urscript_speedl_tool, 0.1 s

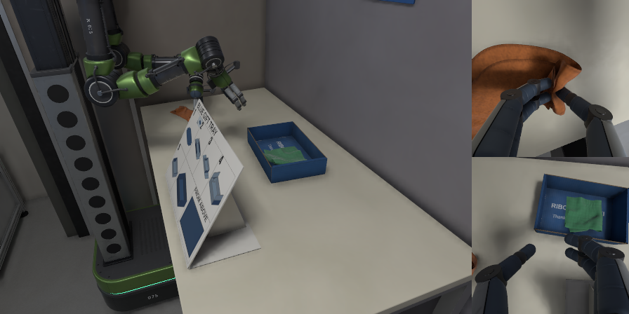R -12 423 1045, 47 87 15, 45 -9 -89, 42, tips 0 -30 145, 12 29 147, -12 29 146. L -189 573 1266, -1 98 -19, -4 -19 -98, 5, tips 0 16 146, 12 -6 148, -12 -5 147. Base. Camera 625, -2 53 85, 100 4 0

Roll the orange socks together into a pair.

speedl(in_tool([0.000, 0.000, 0.000, 0.00, 0.00, 0.00]), a=5) # right
rq_move(168) # right
set_thumb([0.000, 0.000, 0.000]) # right
set_index([0.000, 0.000, 0.000]) # right
set_middle([0.000, 0.000, 0.000]) # right
speedl(in_tool([-0.007, -0.028, -0.011, -0.37, 0.04, -0.21]), a=5) # left
rq_move(255) # left
set_thumb([0.000, 0.000, 0.000]) # left
set_index([0.000, 0.000, 0.000]) # left
set_middle([0.000, 0.000, 0.000]) # left
set_base([0.000, 0.000, 0.00])
